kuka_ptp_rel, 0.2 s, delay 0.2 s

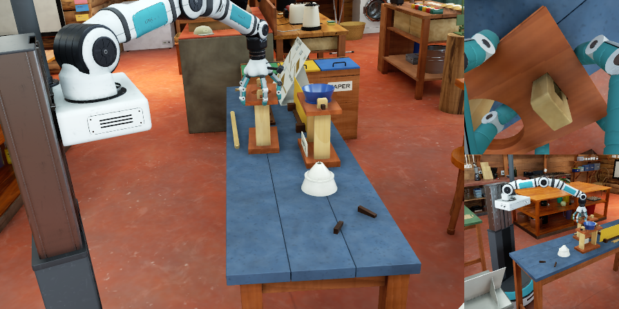R joints -33 72 43 0 64 -122, 674 404 212, 0 1 -100, -91 42 0, 126, tips 0 -73 146, 57 -18 146, 40 57 147, -40 57 147, -32 -10 146. Torso joints 887. Base. Camera -11 -1106 713, 32 86 -40, 92 -37 -7

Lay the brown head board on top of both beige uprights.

GRIP(132.7)
SET_thumb({thumb_x 0.0, thumb_y -3.6, thumb_z -0.3})
SET_index({index_x 2.7, index_y -1.3, index_z 0.2})
SET_middle({middle_x 1.6, middle_y 3.3, middle_z -0.2})
SET_ring({ring_x -1.8, ring_y 3.3, ring_z -0.2})
SET_little({little_x -3.0, little_y -1.4, little_z 0.3})
